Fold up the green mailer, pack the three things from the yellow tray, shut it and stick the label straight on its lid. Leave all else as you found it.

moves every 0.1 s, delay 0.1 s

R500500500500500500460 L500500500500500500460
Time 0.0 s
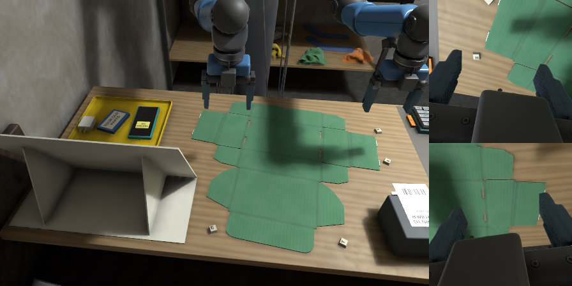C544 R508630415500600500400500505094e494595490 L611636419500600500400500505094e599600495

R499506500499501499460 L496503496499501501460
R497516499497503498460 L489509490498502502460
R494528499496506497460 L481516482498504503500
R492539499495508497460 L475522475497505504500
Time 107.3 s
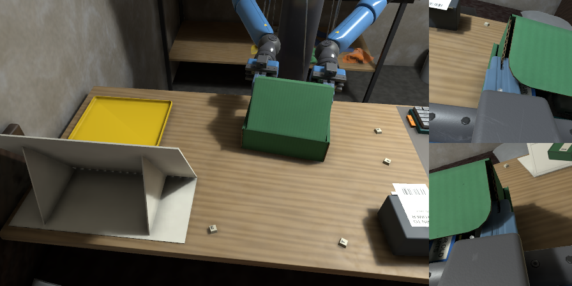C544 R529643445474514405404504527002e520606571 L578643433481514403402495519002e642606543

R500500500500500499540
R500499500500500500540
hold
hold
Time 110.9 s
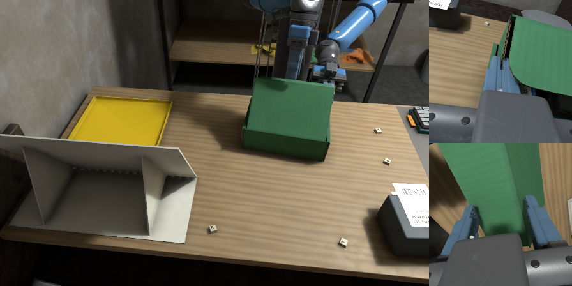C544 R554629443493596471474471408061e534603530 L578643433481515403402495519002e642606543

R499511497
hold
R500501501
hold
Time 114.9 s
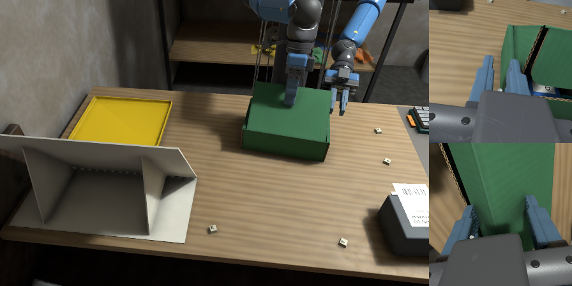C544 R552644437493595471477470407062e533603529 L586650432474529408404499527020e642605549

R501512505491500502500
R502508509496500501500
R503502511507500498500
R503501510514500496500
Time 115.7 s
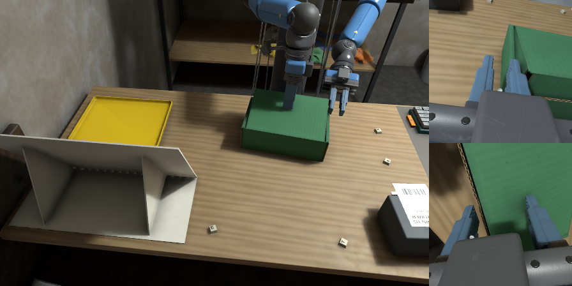C544 R553648442496599484476483404062e534603527 L586650433473530408404499527020e642605549

R500511503507500498500
R500511501504500499500
R500510500
R500506500
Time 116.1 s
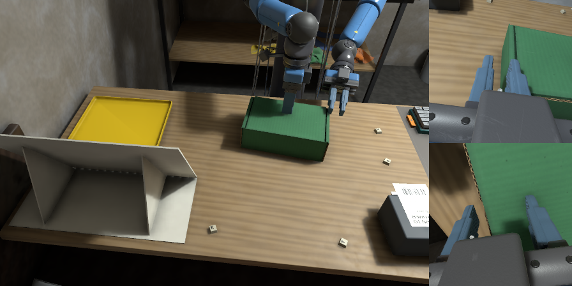C544 R554653443499600495476495403061e534601523 L586650433473530408404499528020e642605549

R500503500
hold
hold
R498492501501500500460 L503495500501500499508
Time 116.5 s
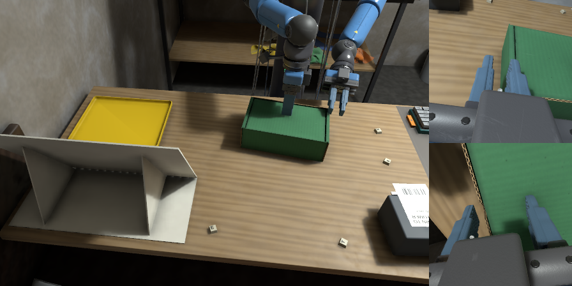C544 R554654443499600494476494403061e534601523 L586650433473530408404499528020e642605549

R493481499500500498460 L507486498501500496500
R481474487496501493460 L512480486497500487500
R470474477492502488500 L516479474492499478500
R462479466489502484500 L518486464492498473500
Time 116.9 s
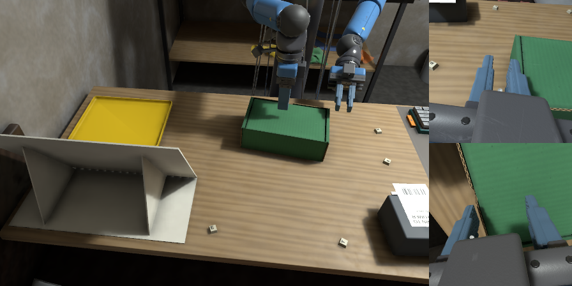C544 R546644438509599489474492404050e530601522 L591642427479529407405517527028e640605549

R459487461488502482460 L518495459495498471500
R465493466490502485464 L518500459498499471500
R476496475493502489500 L517500462499500471500
R488497487496501495500 L516500465500501471500
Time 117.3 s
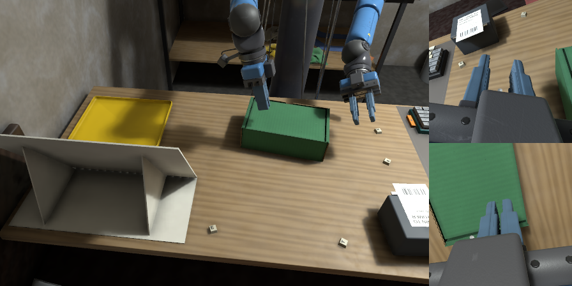C544 R531640424530592475469485406000e522599517 L599641409493531405421557524028e633607537

L516500466502502470500
L517503465504502470500
R501500501500500500500 L517507463506503470500
L517513460509504470500
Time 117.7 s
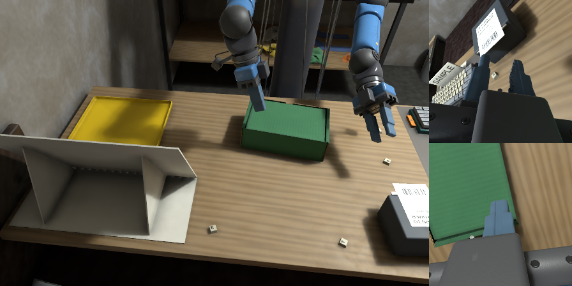C544 R531640423531591474469484406000e521599517 L606643393505537407455584531028e628607522

L517517459511505470500
L514517467512507471500
L511513477512508474500
L506507489507505484500
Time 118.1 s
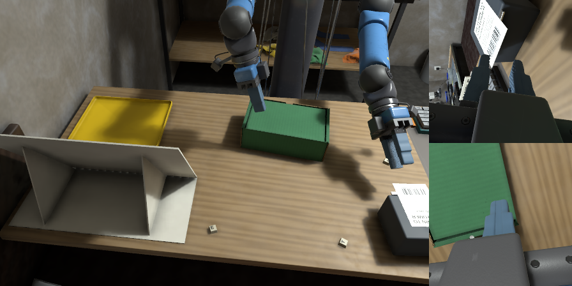C544 R531640423531591474469484406000e521599517 L612649379514547413492588546028e624604508

hold
hold
L500499501500500500500
L500500500
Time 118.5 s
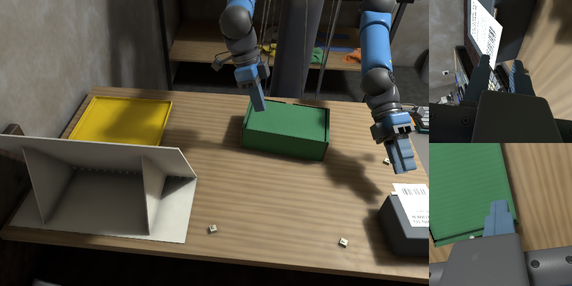C544 R531640423531591474469484406000e521599517 L613650378516549414501587550028e623603503

L500501499
L499502495
L499503492501501500500
L499504488
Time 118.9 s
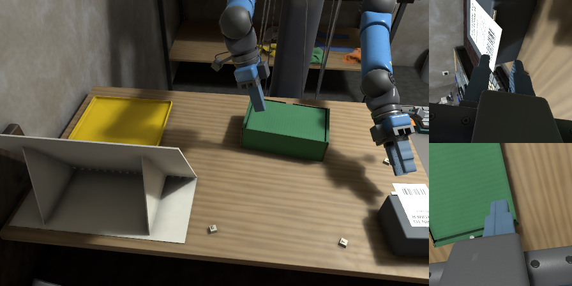C544 R531640423531591474469484406000e521599517 L613651376515549414502586550028e623602501

L499504485
L498502485
L499501487
L500500490
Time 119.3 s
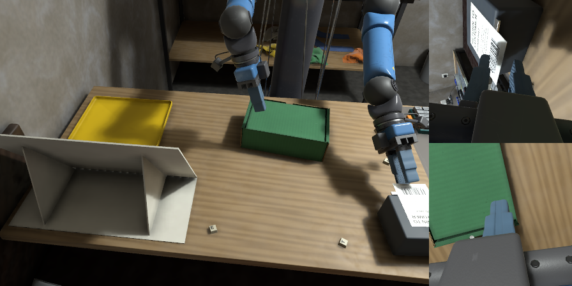C544 R531640423531591474469484406000e521599517 L612652370515550415502586550028e622599495

L500499493
hold
hold
hold
L500500500500500500472
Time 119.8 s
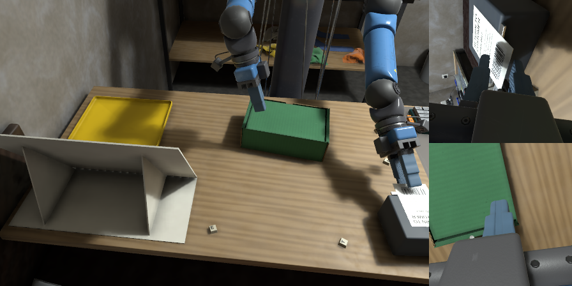C544 R531640423531591474469484406000e521599517 L612653368515550415502586551028e621598492

hold
hold
hold
hold
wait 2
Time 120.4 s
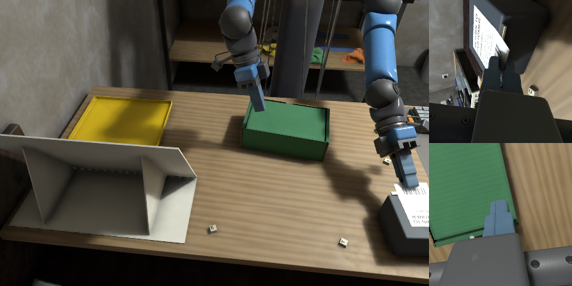C544 R531640423531591474469484406000e521599517 L612650367515548414501587549002e621597491

hold
L500508503503500500500
L500504503
L500496505
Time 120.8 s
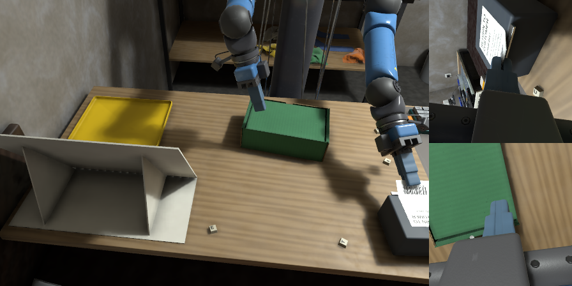C544 R531640423531591474469484406000e521599517 L612650367515547413501588548000e621598492

L500485508
L497474514501500500500
L491470519499501500500
L483477528497502500500
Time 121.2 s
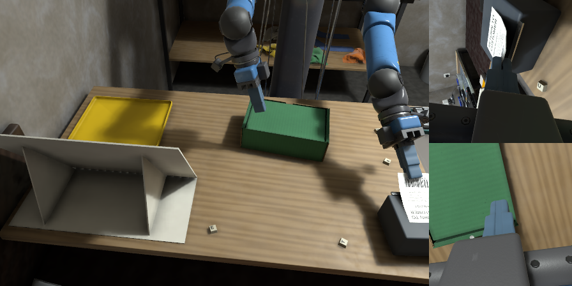C544 R531640423531591474469484406000e521599517 L611642371515549414501587550000e622601500

L473487535495503501500
L466495539493503501500
L464499541492504501500
L463500543492504501500
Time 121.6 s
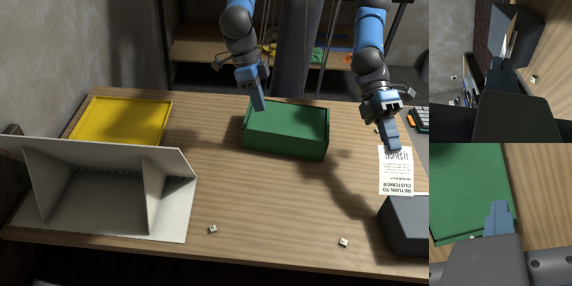C544 R531640423531591474469484406000e521599517 L599637387510542410502590543000e624606515

L463500543491505501500
L463500542490505502500
L464500542491505502500
L465500540491505501500
